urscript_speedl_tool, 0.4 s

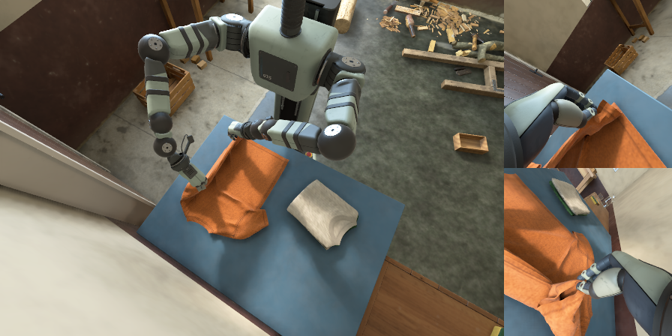R -217 820 273, 4 100 -8, 74 -8 -67, 0, tips 11 31 104, 18 42 105, 2 39 105, -11 38 102. L -99 864 500, -11 99 7, 85 13 -52, 0, tips 15 -42 101, 17 -49 106, 4 -40 103, -10 -41 102. Base. Camera 1748, -4 93 37, 100 5 0

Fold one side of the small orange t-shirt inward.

speedl(in_tool([0.017, 0.093, 0.041, 0.29, 0.02, -0.14]), a=5) # right
rq_move(255) # right
set_thumb([0.000, 0.000, 0.000]) # right
set_index([0.000, 0.000, 0.000]) # right
set_middle([0.000, 0.000, 0.000]) # right
set_ring([0.000, 0.000, 0.000]) # right
speedl(in_tool([-0.001, 0.043, 0.008, 0.16, 0.00, 0.00]), a=5) # left
rq_move(255) # left
set_thumb([0.000, 0.000, 0.000]) # left
set_index([0.000, 0.000, 0.000]) # left
set_middle([0.000, 0.000, 0.000]) # left
set_ring([0.000, 0.000, 0.000]) # left
set_base([0.000, 0.000, 0.000])
